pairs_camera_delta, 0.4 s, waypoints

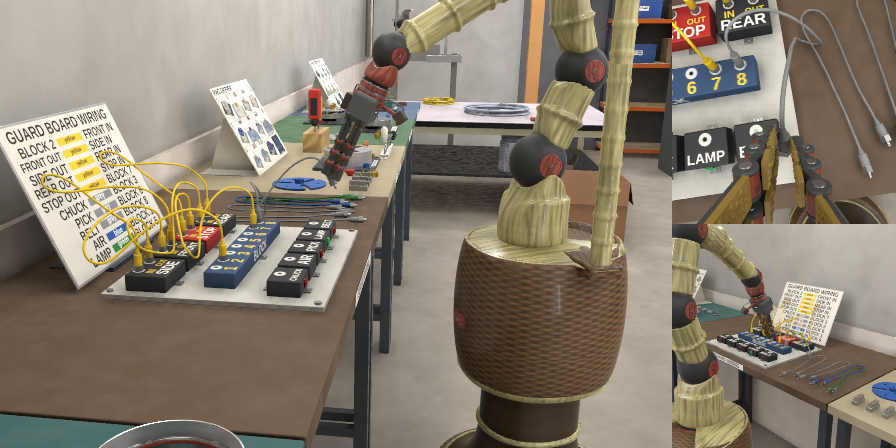R -2 -121 1599, -42 86 30, 26 -20 95, 12. Base. Camera 1322, 1 -96 -27

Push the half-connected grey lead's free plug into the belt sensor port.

position x=-13 y=+7 z=-22 rotation rx=+4.8 ry=-4.7 rz=+11.4 grip=-12 | base forward=+0 left=+0 turn_left=+0.0
